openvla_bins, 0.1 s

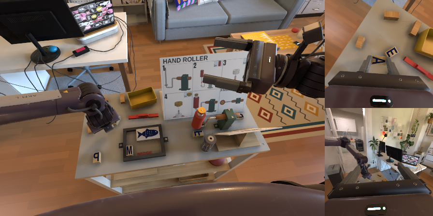R 121 -114 369, -93 -25 26, 34 -84 41, 110. L -249 73 704, -23 24 94, 81 -49 32, 44. Base. Head -8 56. Camera 693, 0 -56 -83

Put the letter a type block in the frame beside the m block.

128 128 128 128 128 128 255 135 132 124 128 120 116 79 128 128 128 128 128
